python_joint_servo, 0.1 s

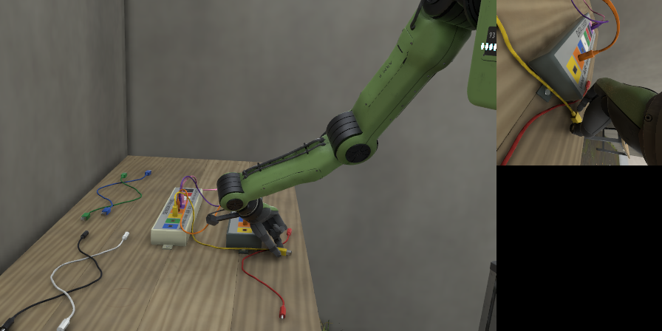R joints 11 30 49 -102 91, 242 -491 16, -49 27 -83, -49 -87 0, 17, tips 15 25 125, 15 69 126, 7 44 74, -10 40 66. Torso joints 906. Base. Camera 674 566 543, -30 -92 -27, -95 30 4
arm.servo_j([0.185, 0.530, 0.857, -1.777, 1.580])
arm.gripper.move(0.017)
arm.move_thumb(0.015, 0.025, 0.125)
arm.move_index(0.015, 0.069, 0.126)
arm.move_middle(0.007, 0.044, 0.074)
arm.move_ring(-0.010, 0.040, 0.066)
torso.move(0.906)
base.move(0.000, 0.000, 0.000)

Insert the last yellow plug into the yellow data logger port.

arm.servo_j([0.200, 0.525, 0.817, -1.750, 1.586])
arm.move_thumb(0.015, 0.024, 0.124)
arm.move_index(0.015, 0.068, 0.125)
arm.move_middle(0.007, 0.044, 0.075)
